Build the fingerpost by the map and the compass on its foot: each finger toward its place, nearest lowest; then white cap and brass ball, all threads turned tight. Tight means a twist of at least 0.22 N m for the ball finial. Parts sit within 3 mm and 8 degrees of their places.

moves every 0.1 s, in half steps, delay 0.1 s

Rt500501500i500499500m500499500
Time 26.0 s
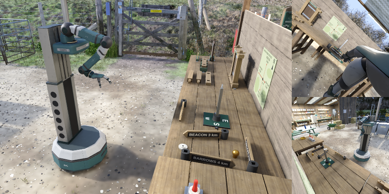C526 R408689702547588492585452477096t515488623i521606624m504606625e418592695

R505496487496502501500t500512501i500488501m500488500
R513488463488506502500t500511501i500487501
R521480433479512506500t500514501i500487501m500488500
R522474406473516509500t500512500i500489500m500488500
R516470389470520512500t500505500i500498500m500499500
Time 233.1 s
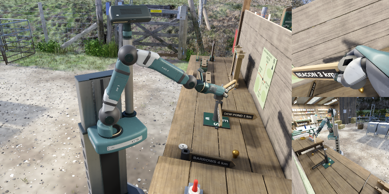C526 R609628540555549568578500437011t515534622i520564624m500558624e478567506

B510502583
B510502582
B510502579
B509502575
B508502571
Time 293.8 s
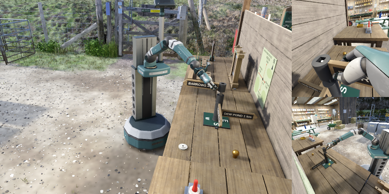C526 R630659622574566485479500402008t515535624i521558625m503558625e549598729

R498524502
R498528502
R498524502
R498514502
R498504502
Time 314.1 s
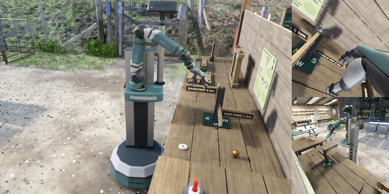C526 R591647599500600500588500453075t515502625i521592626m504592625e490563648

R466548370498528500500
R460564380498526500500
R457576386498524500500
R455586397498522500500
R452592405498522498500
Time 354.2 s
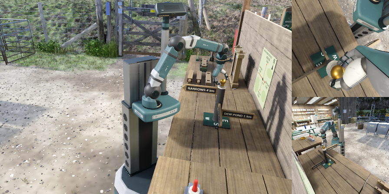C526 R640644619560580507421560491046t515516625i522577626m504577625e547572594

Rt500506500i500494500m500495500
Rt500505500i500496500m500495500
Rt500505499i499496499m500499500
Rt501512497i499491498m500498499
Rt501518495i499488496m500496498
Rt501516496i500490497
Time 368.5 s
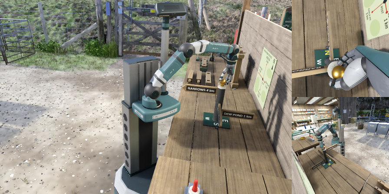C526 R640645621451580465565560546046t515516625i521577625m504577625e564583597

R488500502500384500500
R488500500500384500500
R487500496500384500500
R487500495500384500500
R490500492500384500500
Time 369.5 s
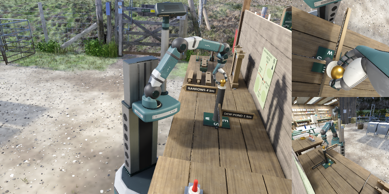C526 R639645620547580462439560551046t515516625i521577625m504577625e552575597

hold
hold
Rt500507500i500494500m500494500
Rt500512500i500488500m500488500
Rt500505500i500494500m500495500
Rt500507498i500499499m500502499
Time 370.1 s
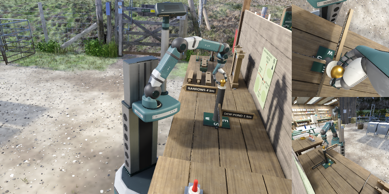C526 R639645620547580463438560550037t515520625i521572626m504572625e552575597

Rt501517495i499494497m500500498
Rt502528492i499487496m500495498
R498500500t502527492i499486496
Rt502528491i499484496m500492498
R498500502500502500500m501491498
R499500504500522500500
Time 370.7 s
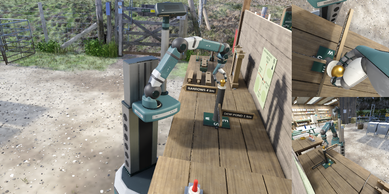C526 R640645619547580463438560550032t515523624i521569624m504572624e552575597

R501500506500546500500
R504500507500578500500
R506500509500602500500
R508500509500614500500
R509500506500618500500
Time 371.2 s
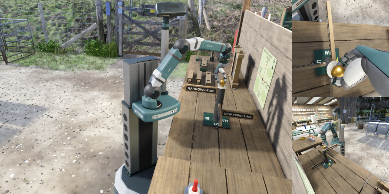C526 R639645620523580444470560574032t515523624i521569625m504572624e557578598

R511500504500618500500
R511500502500618500500
R510500500500616500500
R509500496500616500500
R509500494500616500500
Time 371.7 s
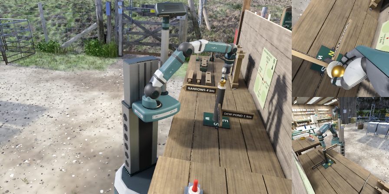C526 R640645621463580453550560563032t514523624i521569625m504572624e563583598

R507500493500616500500
R506500491500616502500
R504500489500612502500t505527491i500485496
R500500492500590502500
R499500494500564502500
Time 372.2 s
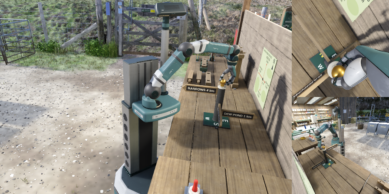C526 R641645621441580508580560490032t513523624i521569625m504572624e562581594

R499500496500534502500t507527492m500489497
hold
R500500500
hold
R500500500500506502500t509527492
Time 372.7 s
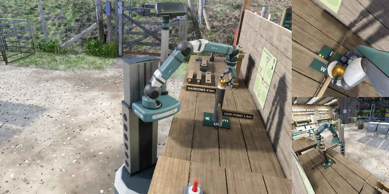C526 R641645621446580525573560467032t512524624i522569625m504573624e560579593

R499500496500534502500
R499500494500556502500
R499500496500546502500
R500500498
Rt510527492
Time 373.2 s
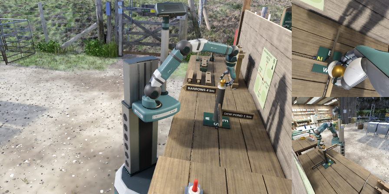C526 R642645620455580539561560448031t512524624i522569625m504573624e559578592

hold
R500500498500504502500
R498500498500522502500
R497500496500536502500
R497500496500528502500
Rt501523492i498486496m500488497
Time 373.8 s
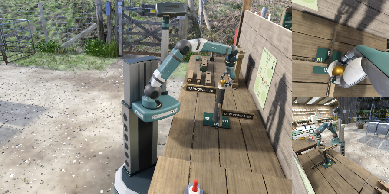C526 R642645621461580545554560441028t520527624i522567625m504572624e557577592

hold
Rt496519493i498488496
Rt497514496i499491498m501492498
R496498499t499505499i500497499m501497499
R498498500500500500500t500499500i500501500m500501500
Rt500497500i500503500m500503500
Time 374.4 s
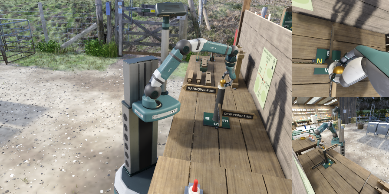C526 R642645621463580547551560438026t523528624i522567625m503572624e557577592

R498496500t500495500i500505500m500505500
Rt496480500i500517500m500514501
R502494498t494482501i500519500m501514501
R508480490500502500500t494487500i499511500m501507501
R513462481500504500500t495496500m501500500
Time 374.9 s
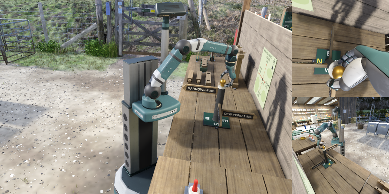C526 R642644620463580547551560438060t519511625i522585625m503587625e557577592

R514442479500504500500
R511428482500504500500i500499500
R497422484
R477424486500502500500
R446442484
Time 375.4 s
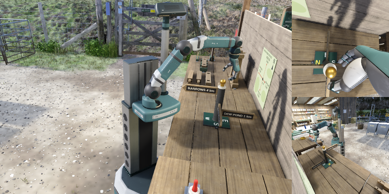C526 R644628616465580548549560436061t516509624i521585625m504585625e558578590

R419468482
R402482481
R402486481
R409488482
R417490484
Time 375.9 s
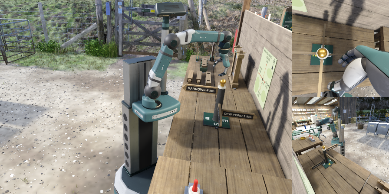C526 R622620611465580548549560436061t515509624i521585625m504585625e538567586

R434490487
R451492491
R475496495
hold
hold
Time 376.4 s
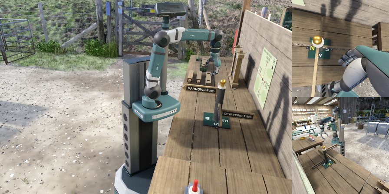C526 R609618609465580548549560436061t515509624i521585625m504585625e523563583

hold
R515502505500490500500t500504500i500495500m500495500
R533506512500480500500t500507500m500498500
R555510518500470500500t500504500m500496500
R567512521500462500500t500508500i500495500m500497500
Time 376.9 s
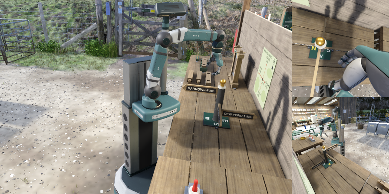C526 R613619610460580545554560441053t516513624i521581625m504582625e527564584

R574514524500456500500t500499500i500499500m500498500
R579514527500454500500i500501500
R581514527500454500500
R578512525500454500500
R572512522500458500500
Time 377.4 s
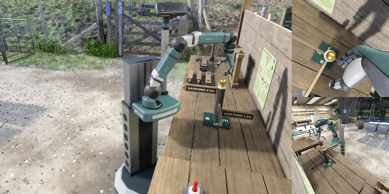C526 R633622616445580525573560467051t515514624i521580625m504580625e550572589

R561510518500466500500
R546508515500474500500
R533506510500480500500
R517502505500488500500
R506500501
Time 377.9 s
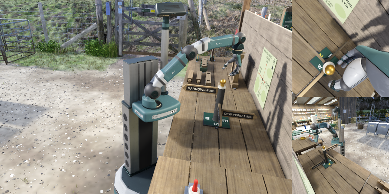C526 R646625619440580510579560487052t515513624i521580625m504580625e568586594

hold
hold
R500524502
R498548502
R496562503
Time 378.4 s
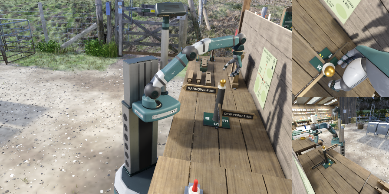C526 R646628619440580509579561488052t515513624i521580625m504580625e569587595

R494562501
R486554503
R480546502500498498500
R478536502
R480530502
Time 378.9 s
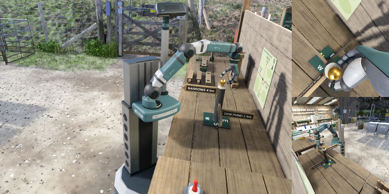C526 R643642620440580509579560488052t515513624i521580625m504580625e565583594

R486518503
hold
hold
R502498500500500500500
hold
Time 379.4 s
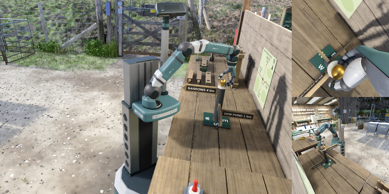C526 R641646620441580509579560488052t515513624i521580625m504580625e562581594

hold
Rt500506500i500494500m500494500
Rt500512500i500488500m500488500
Rt500512500i500488500m500488500
Rt500507500i500493500m500496500
Rt500506498i500498499m500499499
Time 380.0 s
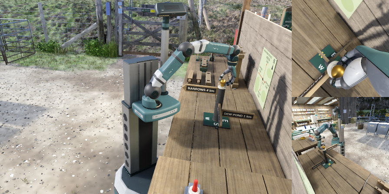C526 R641645620441580509579560488035t515521625i521571625m504572626e563581594

Rt501517495i500492497m500496497
Rt502523493i499487496m500493497
Rt501517496i499490498m500494498
Rt501518496i499489498m500491498
hold
R500500498500504500500
R499500496500532500500t501521494i500487496
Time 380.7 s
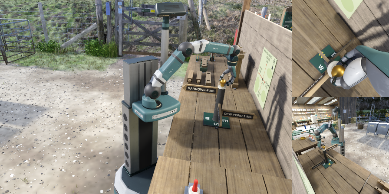C526 R641645621441580509579560489032t516523624i521570625m504572625e562581594

R499500496500558502500t502524493i500486496m501490497
R499500496500546502500t504527492i499484496m501489497
Rt507527492i499485496m500488497
hold
Rt510527492
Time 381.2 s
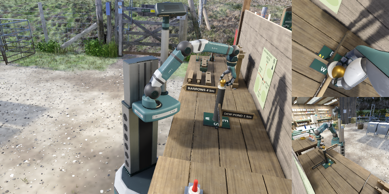C526 R641645621446580525573559467032t510523624i522568625m505572625e560579593

R498500498498508502500
R497500495500534502500
R496500493500558502500t511527492
R497500495499546504500
R497500496499522504500t512528491
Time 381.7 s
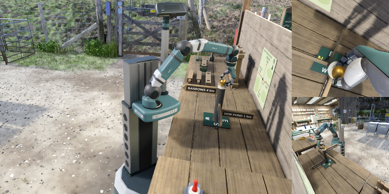C526 R642645621453581536566559453032t510523624i522567625m505573625e559578592

hold
Rt504525492i498488496m500487497
R495500497498506502500t500523492
R493500493500532502500
R490500492500556502500t496520493
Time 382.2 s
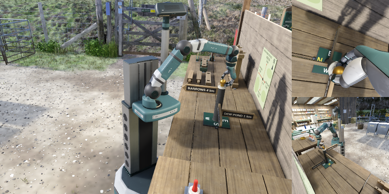C526 R642646621456580540560560447026t523528624i521566625m504572625e559578592

R488500492500546502500t495519494
hold
R487498496499504504500t494516495i499492497
Rt496517494i499491497m500491498
hold
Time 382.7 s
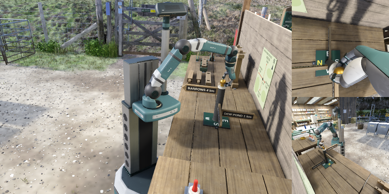C526 R643646621469580551544560433024t522529623i521564624m505572625e557577591

R489500496t497513496i500494498m500493499
R493498497500500500500t499504499i500498499m500497500
R498498498t500499500i500501500m500501500
R500498500t500497500i499503500m500503500
R500496500t499495500i499504500m500505500
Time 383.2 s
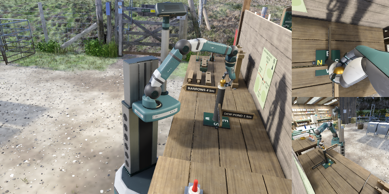C526 R643645621468580551544560433025t522529623i522566624m505573625e557577592

Rt496481500i500518500m500516500
R500494498t495482501i500521500m499511500
R506480489500502500500t495487500i500514500m499505500
R512462479500504500500t496495500i500504500
R514442477500506500500m500499500
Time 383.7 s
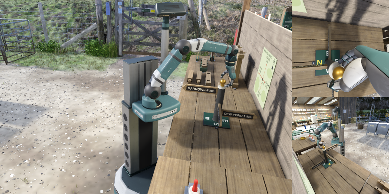C526 R643643620469580551543560433060t518511624i521586625m504586625e557577591

R509430482i500499501
R495422485500502500500
R476424484500502500500
R444444485
R417466484
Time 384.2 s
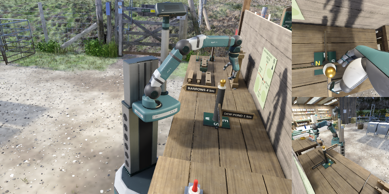C526 R643626615471580552541560431061t515509624i521585626m504585625e556576589

R402482481
R404486480
R411488481
R417488484
R432490487
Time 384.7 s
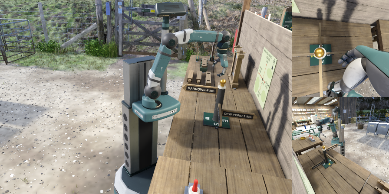C526 R620620611471580552541560431061t515509624i521585626m504585625e533566585

R451494491
R475498495
R491498498
hold
hold
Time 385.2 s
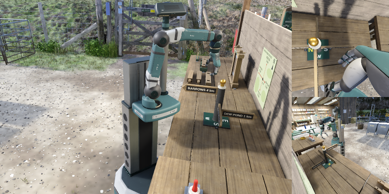C526 R609619609471580552541560431061t515509624i521585626m504585625e522563583

hold
hold
hold
hold
hold
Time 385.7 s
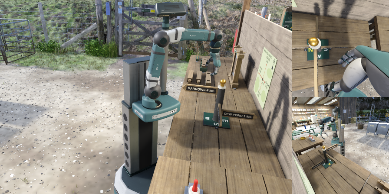C526 R609618609471580552541560431061t515509624i521585626m504585625e522563583

hold
hold
hold
hold
hold
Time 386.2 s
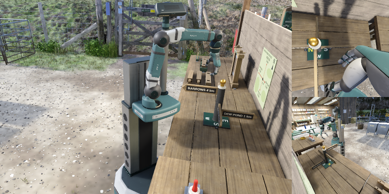C526 R609618609471580552541560431061t515509624i521585626m504585625e522563583

done
